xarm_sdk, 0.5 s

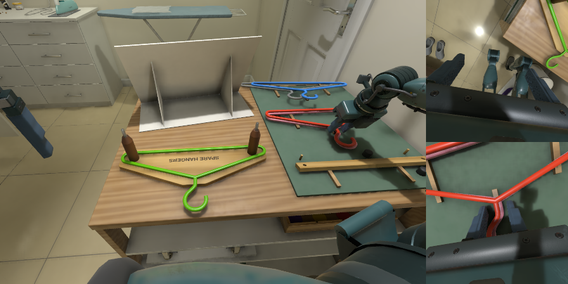R 385 -600 37, 34 -14 -93, -35 -94 1, 34. L 380 165 238, 0 0 -100, 0 -100 0, 110. Base. Head -24 43. Camera 105 -34 432, 67 -30 -68, -41 -91 0
right.set_servo_cartesian([385.3, -599.9, 36.6, 179.6, -21.6, -20.6])
right.set_gripper_position(266)
left.set_servo_cartesian([380.3, 164.9, 238.5, 180.0, -0.1, 0.1])
left.set_gripper_position(850)
base.move(0.0, 0.0, 0.0)
head.move(-24.0, 43.1)

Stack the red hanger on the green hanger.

right.set_servo_cartesian([385.3, -599.9, 36.5, 179.6, -21.6, -20.6])
right.set_gripper_position(3)
left.set_servo_cartesian([380.4, 164.7, 238.2, 180.0, -0.1, 0.1])
base.move(0.1, 0.1, 0.0)
head.move(-23.9, 43.1)
